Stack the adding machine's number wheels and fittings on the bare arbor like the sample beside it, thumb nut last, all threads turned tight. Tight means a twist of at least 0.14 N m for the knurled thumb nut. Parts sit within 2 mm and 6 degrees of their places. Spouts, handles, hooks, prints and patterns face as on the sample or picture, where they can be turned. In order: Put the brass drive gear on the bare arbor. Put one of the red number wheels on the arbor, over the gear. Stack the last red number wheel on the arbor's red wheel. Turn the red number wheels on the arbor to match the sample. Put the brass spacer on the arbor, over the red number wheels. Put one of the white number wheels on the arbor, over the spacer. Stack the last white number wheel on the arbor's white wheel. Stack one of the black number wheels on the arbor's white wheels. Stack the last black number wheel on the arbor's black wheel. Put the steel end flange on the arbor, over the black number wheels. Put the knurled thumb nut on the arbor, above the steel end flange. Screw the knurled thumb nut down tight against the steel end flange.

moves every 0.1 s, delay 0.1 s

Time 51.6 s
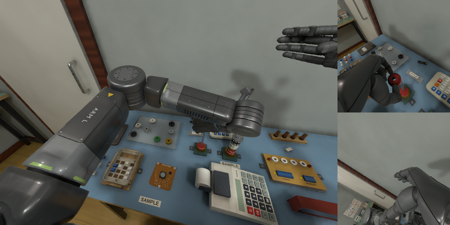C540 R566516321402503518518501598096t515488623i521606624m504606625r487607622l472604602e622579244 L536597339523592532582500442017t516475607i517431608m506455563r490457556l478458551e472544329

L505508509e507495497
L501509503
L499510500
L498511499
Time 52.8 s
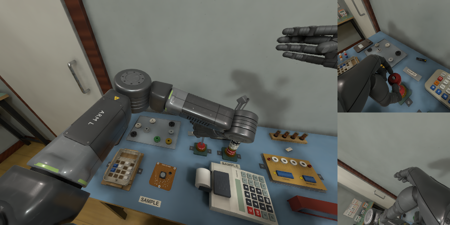C540 R566516321402503518518501598096t515488623i521606624m504606625r487607622l472604602e622579244 L537607341522592533582500443017t517474606i517431609m506455563r490457556l478458551e474547328

hold
L498499500i503515493
hold
hold
L498509500500499499500
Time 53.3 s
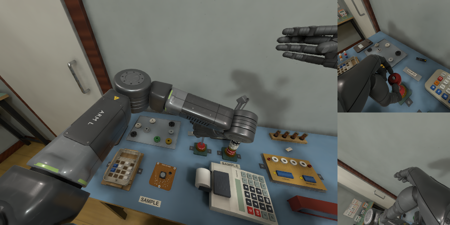C540 R566516321402503518518501598096t515488623i521606624m504606625r487607622l472604602e622579244 L537607342522592533582500443017t517474606i517431609m506455563r490457556l478458551e474547328

L498520500
L498530500500499500500e501530501
L498535500500498500500e502538500
L498535500e502537498
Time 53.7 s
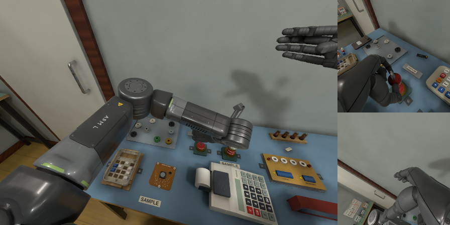C540 R566516321402503518518501598096t515488623i521606624m504606625r487607622l472604602e622579244 L537618342522592532583500445017t517475606i517431609m506455563r490457556l478458551e475558329

L499530500t502487495i502513494e502529497
L499523500t502486495i502514493e501521497
L498517500e501515498
L498508500t500490496i501510495
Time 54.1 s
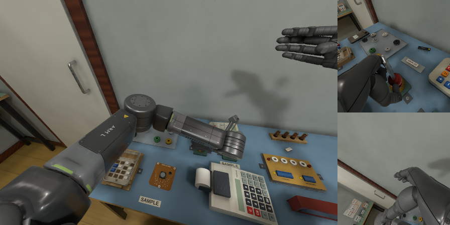C540 R566516321402503518518501598096t515488623i521606624m504606625r487607622l472604602e622579244 L537630341522592533584500445017t518475606i517431608m506455563r490457556l478458551e475568328

L499502500t500494498i501506498
Lt500498499i500502500
Lt500501500i500499501
Li500498500
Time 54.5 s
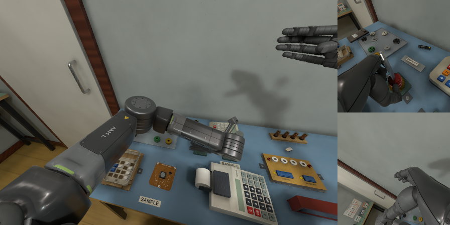C540 R566516321402503518518501598096t515488623i521606624m504606625r487607622l472604602e622579244 L537630342522592533584500445017t518475606i517431609m506455563r490457556l478458551e475568328

Lt500502500i500497500
Lt500503500i500496500m500500501
Lt499504500i499496500m500501505r500501502l500501501
Li499497499m500500506r500502506l501502505
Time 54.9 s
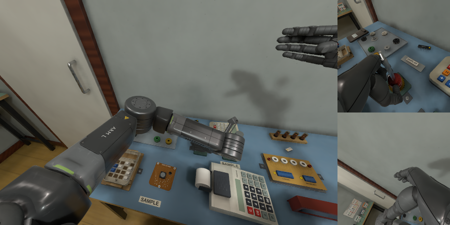C540 R566516321402503518518501598096t515488623i521606624m504606625r487607622l472604602e622579244 L537630341522592533584500445023t517479606i516426609m506455566r490458557l478459551e475568328

Lt499502500m500500506r500501504l500502504
Li500500499m500501505r500503504l500501506
Lm500501504r500502504l500501504
Lm500501503l501501504
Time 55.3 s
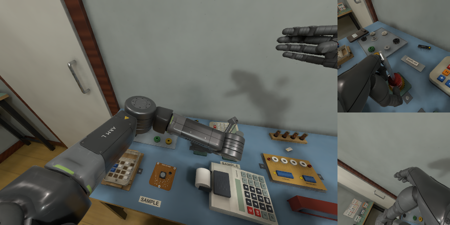C540 R566516321402503518518501598096t515488623i521606624m504606625r487607622l472604602e622579244 L537630341522592533584500445025t516480606i516426607m506456573r490461563l478461558e475568328

Ll500500502
Lm500500501r500499502l500500501
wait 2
L498500500500505500500
L498502501500510500500
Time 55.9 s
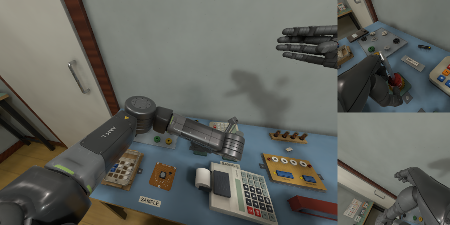C540 R566516321402503518518501598096t515488623i521606624m504606625r487607622l472604602e622579244 L537630341522592533583500444025t516480606i516426607m506456574r490460566l478461560e474568328

L498501501500513500500
L499499500500513500500
L499499499500508500500
hold
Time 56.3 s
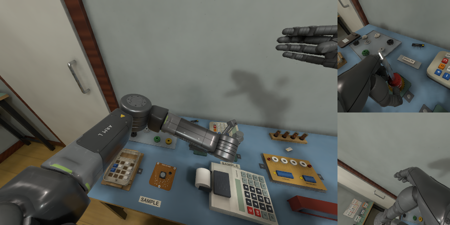C540 R566516321402503518518501598096t515488623i521606624m504606625r487607622l472604602e622579244 L537631342527592528572500431025t516480606i516426607m506456574r490460566l478461560e470567329

hold
L499499500t500498500i500503500
Lt501492500i501508500
Lt501493500i501503500
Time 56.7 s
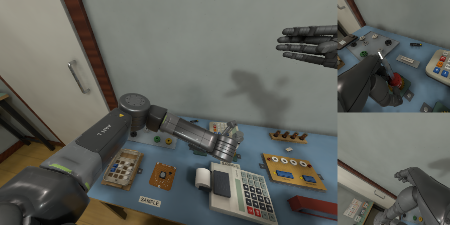C540 R566516321402503518518501598096t515488623i521606624m504606625r487607622l472604602e622579244 L537631342527592528572500430020t517478606i517429608m506456574r490460566l478461560e470567329

Lt500498499i500502499m500500499r500500499l500500499
Lt500497498i500504498m500500497r500500497l501500497
Lt500496498i501505498
Lm500500497r500500497l501499497
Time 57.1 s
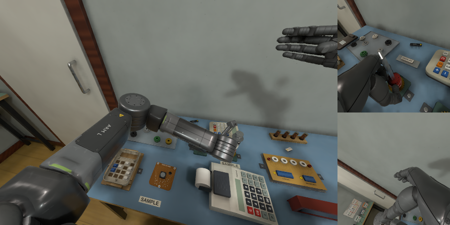C540 R566516321402503518518501598096t515488623i521606624m504606625r487607622l472604602e622579244 L537631342527592528572500430018t516476606i517431607m506456571r491460563l479461557e470567329

Lt501494499i501506499m500500497r500500497
Lm500500497l500500498
Lm500500497r499500497l500500498
Lm500500497l500500498
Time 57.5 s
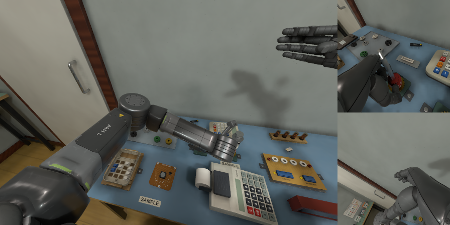C540 R566516321402503518518501598096t515488623i521606624m504606625r487607622l472604602e622579244 L537630342528592528572500430018t517476606i517431608m506456568r490460560l479460554e470567329

Lm500500497r500499497l500499498
hold
Lm500499497r500499498l500499498
hold
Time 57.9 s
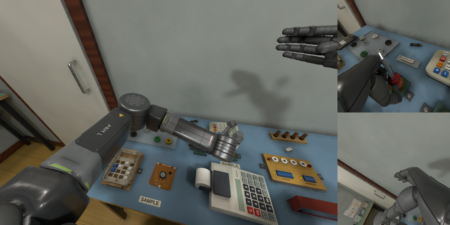C540 R566516321402503518518501598096t515488623i521606624m504606625r487607622l472604602e622579244 L537630342527592528572500430018t517476607i517431608m506456564r490459557l478459552e470567329

Lt501495498i501504498m500500499r500499499
Lt500498500i500502500m500501501r500500501l500500501
Lt500501500i500499500m500501502
Lt500502500
Lt500503500i500498500
Lt500503500i500497500
Lt499503500i499497500
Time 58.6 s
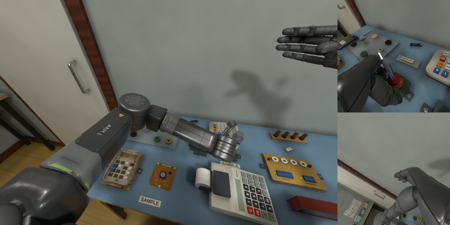C540 R566516321402503518518501598096t515488623i521606624m504606625r487607622l472604602e622579244 L537631342527592528572500430022t517479606i517429608m506456565r490459558l478459552e470567329

Li499497500m500500504r500501503l501502503
Lm500500506r500502503
Lt501500500m500500506r500501505l500501502
L499499499500501500500m500500505r500500504l500500502
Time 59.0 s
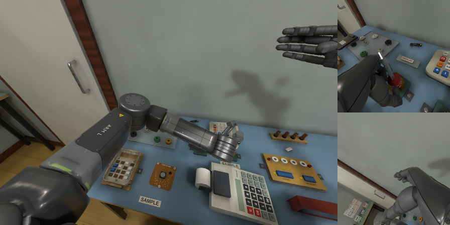C540 R566516321402503518518501598096t515488623i521606624m504606625r487607622l472604602e622579244 L537631342527592528572500430025t516481606i516426608m506457571r490461561l479461555e470567329

L499499500500506500500
L498499500500511500500m500500502r500500502l500500502
L498498500500513499500r500500502l500500502e488492504
L498499500500513499500
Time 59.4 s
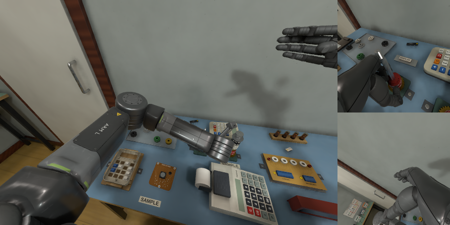C540 R566516321402503518518501598096t515488623i521606624m504606625r487607622l472604602e622579244 L537631342531592524562500422025t517481606i516426608m506457574r490460565l478461558e466565331

L499499500501513500500l501500502
L499499500500513500500
L499499500500508500500
hold
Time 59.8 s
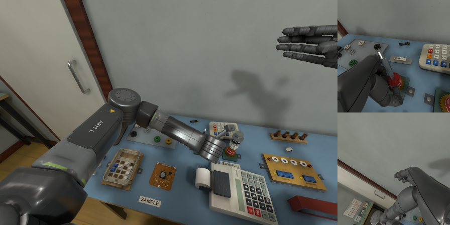C540 R566516321402503518518501598096t515488623i521606624m504606625r487607622l472604602e622579244 L537631342534592519548500412025t517481606i516426608m506457574r490460566l479461559e462563332

hold
Lt500498500i500503500
Lt501492500i501508500
Lt500493500i500503500
Lt499498499i500502499m500500499r500499499l500500499
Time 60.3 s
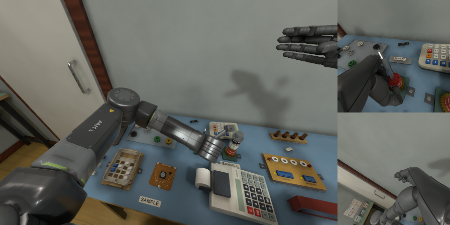C540 R566516321402503518518501598096t515488623i521606624m504606625r487607622l472604602e622579244 L537631342534592519548500412018t517477607i517430608m506457574r490460566l479461559e462563332

Lt500498499i501503498m500500497r500500497l500500497
Lt500497498i501505497
Li501504499m500500497r500500497l501500497
Lt501494498i501506499m500500497r500500497
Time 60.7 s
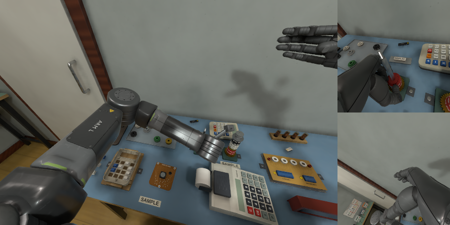C540 R566516321402503518518501598096t515488623i521606624m504606625r487607622l472604602e622579244 L537631342534592519548500412018t517477606i517430607m506457571r491460563l479461557e462563332

Lm500500497l501499498
Lm500500497r499500497l500500498
Lm500500497l500500498
Lt500494498m500500497r500499497l500500498
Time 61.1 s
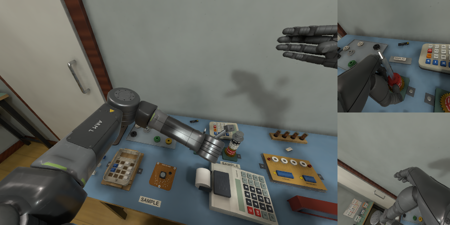C540 R566516321402503518518501598096t515488623i521606624m504606625r487607622l472604602e622579244 L537631342534592519548500412018t518476606i517431607m507456567r490460560l479460554e462563332

hold
Lm500499498l500499498
hold
Lm500499498r499499499l500499499
L499498499500494500500
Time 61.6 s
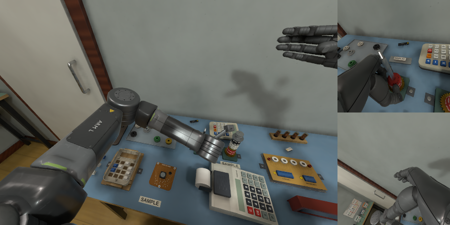C540 R566516321402503518518501598096t515488623i521606624m504606625r487607622l472604602e622579244 L537631342534592519548500412018t518476606i517431607m507455563r490459557l479459551e462563332

L499497499500488500500
L500498499500485500500r500498499l500499500e515503496
L500499499500485500500
L499499499500485500500
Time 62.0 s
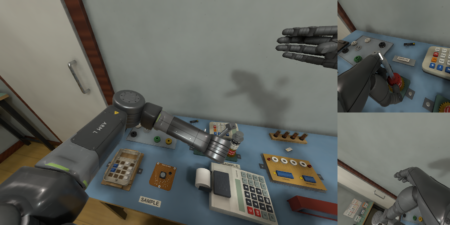C540 R566517321402503518518501598096t515488623i521606624m504606625r487607622l472604602e622579244 L537631342530592525564500423018t518476606i517431608m507455563r490457556l478458551e468565330

L499499498500486500500
L499500499500491500500
Lt500494498i501506498
hold
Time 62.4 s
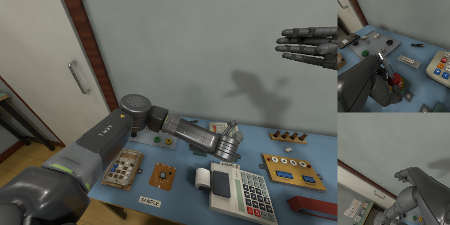C540 R566517321402503518518501598096t515488623i521606624m504606625r487607622l472604602e622579244 L537631342526592529574500433017t518475606i518431607m507455563r490457556l478458551e471567329

Lt500495499i500505499
Lt500499500i500502500
Lt500501500i500499500
Lt500502500
Lt500503500i500497500
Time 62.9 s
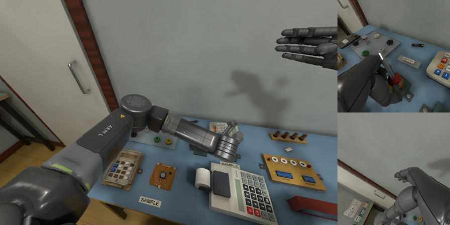C540 R566517321402503518518501598096t515488623i521606624m504606625r487607622l472604602e622579244 L537631342526592529574500433018t518476606i517431607m507455563r490457556l478458551e471567329

Li500497500
Lt499503500i499496500m500501502r500501502l500501501
Lm500501506r500502504l501502503
Lr500501503l501502506
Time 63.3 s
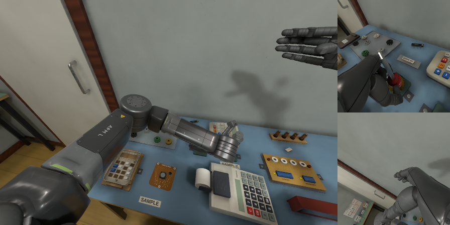C540 R566517321402503518518501598096t515488623i521606624m504606625r487607622l472604602e622579244 L537631342526592529574500433023t517479606i517427608m507456564r490458557l478459552e471567329

Lm500500506r500501506
Lm500500506
Lr500501505l500500502
Lr500500502l500500502
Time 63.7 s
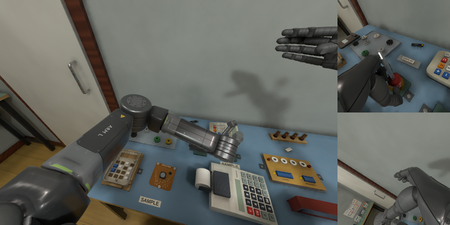C540 R566517321402503518518501598096t515488623i521606624m504606625r487607622l472604602e622579244 L537631342526592529574500433024t517480606i517426607m507456573r490460564l479460558e471567329

Lm500500501r500500502
hold
Lt500498500i500503500
Lt501493500i501508500
Lt500493500i500503500
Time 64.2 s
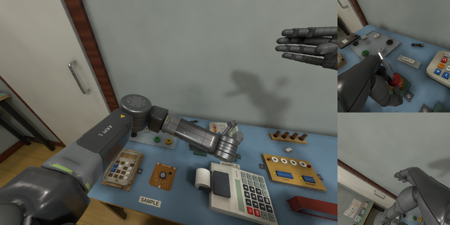C540 R566517321402503518518501598096t515488623i521606624m504606625r487607622l472604602e622579243 L537631342526592529574500433022t517479606i517428608m507456574r490460566l478460559e471567329

Lt499498499i500502499m500500499r500500499
Lt500497499i501504498m500500497r500500497l500500498
Lt500496499i501506498l501500497
Lm500500497r500500497
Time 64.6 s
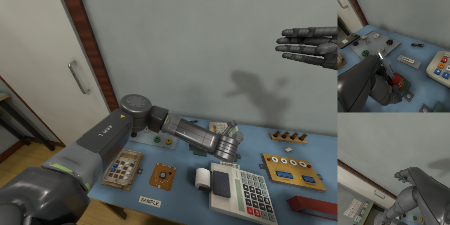C540 R566517321402503518518501598096t515488623i521606624m504606625r487607622l472604602e622579244 L537631342526592529574500433017t517475606i517431607m507456571r490460564l479460557e471567329

Lt501494498i501506498m500500497r500500497l501499498
L499500500m500500497r500500497l500500498
Lm500500497r500500497l500500498
Lt500494498m500500497r500500497l500500498
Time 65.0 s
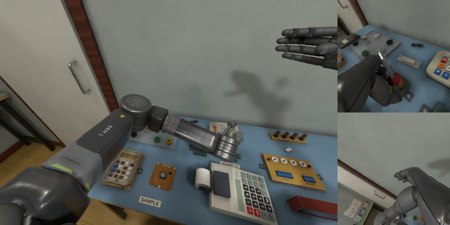C540 R566517321402503518518501598096t515488623i521606624m504606625r487607622l472604602e622579244 L537631342526592529574500433017t518475606i517431607m507456568r490460561l479460555e471567329

Lt500495499i501505499m500500497l500499498
Lt499497499i500503499m500500497r500499498l500499498
Lt500496499i500504499m500499498
Li500505499r499499499l500499499
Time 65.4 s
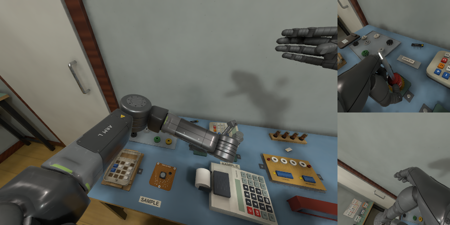C540 R566517321402503518518501598096t515488623i521606624m504606625r487607622l472604602e622579244 L537631342526592529574500433017t517475606i517431607m507456564r490459558l478459552e471567329

Lt500495499m500499499r499499499
Lt500494498i501506498
L499499499500505499500r500499499
L499499500500510499500r500499499
L498498500500513500500l500500499
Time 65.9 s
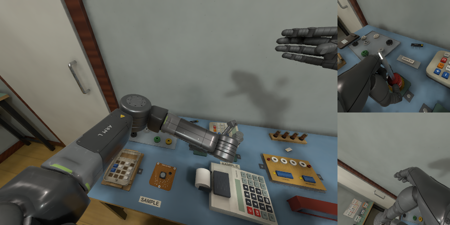C540 R566517321402503518518501598096t515488623i521606624m504606625r487607622l472604602e622579244 L537631342528592528571500429017t517475606i517431607m507455563r490458556l478458551e469567330

L498499500500512500500e490492504
L499499500500508500500
L499499500
hold
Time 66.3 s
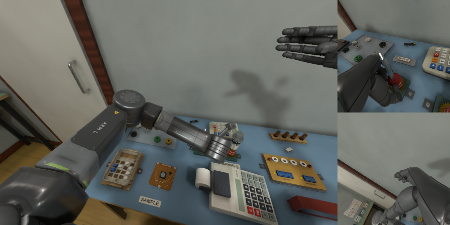C540 R566516321402503518518501598096t515488623i521606624m504606625r487607622l472604602e622579244 L537630342532592523560500420017t517475606i517431607m507455563r490457556l478458551e466564331

L499500499t500495499i501505499
Lt500498500i500502500
Lt500501500i500499500
Lt500502500
Lt500503500i500497500
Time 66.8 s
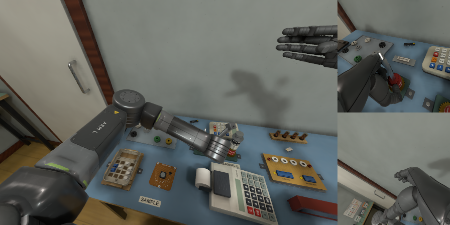C540 R566516321402503518518501598096t515488623i521606624m504606625r487607622l472604602e622579244 L537630342532592523560500420018t517476606i517431607m507455563r490457556l478458551e466564331

L499499500t500503500
Lt499503500i499496500m500500501r500500501l500500501
Lm500501505r500500503l501502504
Lm500500506r500501503l500501503
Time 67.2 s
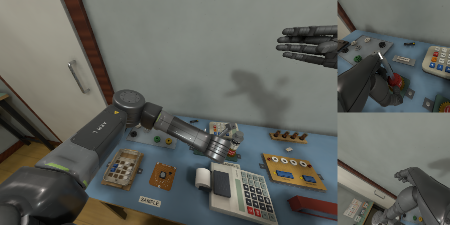C540 R566516321402503518518501598096t515488623i521606624m504606625r487607622l472604602e622579244 L537631342531592523560500420024t517480607i516426608m507455565r490458557l478459552e466564331

Lm500500506r500502507l500501504
Lm500500505l500500503
Lm500501505r500500504l501500503
Lr500500502
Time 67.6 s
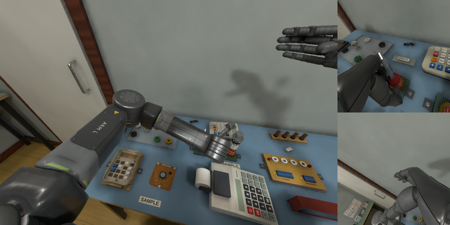C540 R566516321402503518518501598096t515488623i521606624m504606625r487607622l472604602e622579244 L537630342532592523560500420024t516480607i516426608m507456572r490459564l478460557e466564331

Lr500500502l500500502
hold
hold
L499499499l501501501e496513499
Le494526497
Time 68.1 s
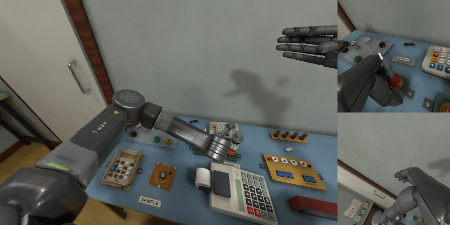C540 R566516321402503518518501598096t515488623i521606624m504606625r487607622l472604602e622579244 L537631342531592523560500420024t516480607i516426608m507456574r490459566l478460559e465566331

Le492531496
Le493531495
Le494527494
hold
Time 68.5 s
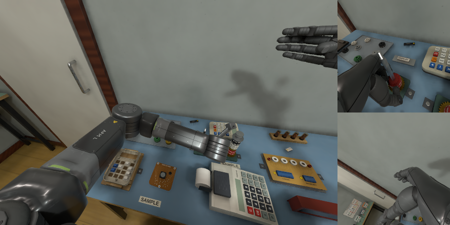C540 R566516321402503518518501598096t515488623i521606624m504606625r487607622l472604602e622579243 L537630342531592523560500420024t516480607i516426608m507456574r490459566l479461559e462578329

hold
hold
hold
L499499499500492500500
L499499499500486500500t500497500i500503500
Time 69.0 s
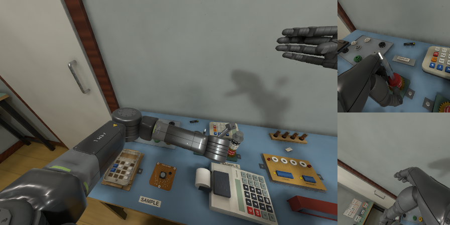C540 R566516321402503518518501598096t515488623i521606624m504606625r487607622l472604602e622579243 L537631342530592525564500423024t516480607i516426608m507456574r490459566l479461559e463580328

L500500499500489500500t501491500i501508500
Lt500496500i500501500
Lt500497499i500502499m500500499r500500499l500500499
Lt500497498i501504498m500500497r500500497l500500497
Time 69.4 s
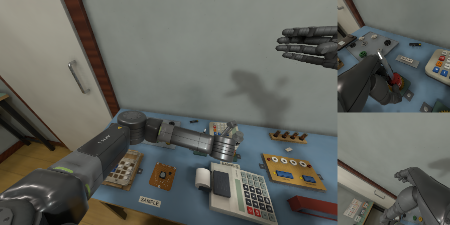C540 R566516321402503518518501598096t515488623i521606624m504606625r487607622l472604602e622579244 L537631342528592528571500429018t517475607i517429608m507456574r490459566l479461559e466582327

Lt501496498i501506498l501500497
Lt501495498i501506498m500500497r500500497
Lt500494499m500500497r500500497l501499498
Lm500500497l500500498
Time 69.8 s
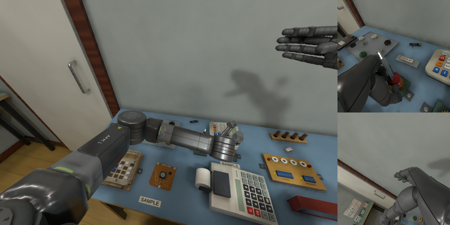C540 R566516321402503518518501598096t515488623i521606624m504606625r487607622l472604602e622579244 L537631342528592528571500429017t517475606i517431607m507456570r490460562l479461556e466581327

Lm500500497r500500497l500500498
Lm500500497l500500498
Lt500494498m500500497r500499497l500499498
L499499499
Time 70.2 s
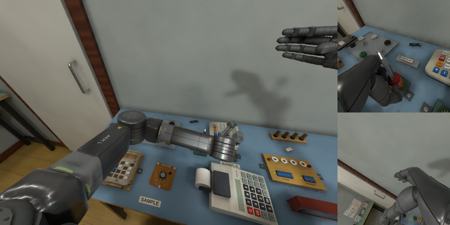C540 R566516321402503518518501598096t515488623i521606624m504606625r487607622l472604602e622579244 L537631342528592528571500429017t517475607i517431607m507456566r490460559l479460553e466581327

Lm500499497r500499498l500499498
hold
L499499499500501500500
L498498500500508500500r500499499l500499500
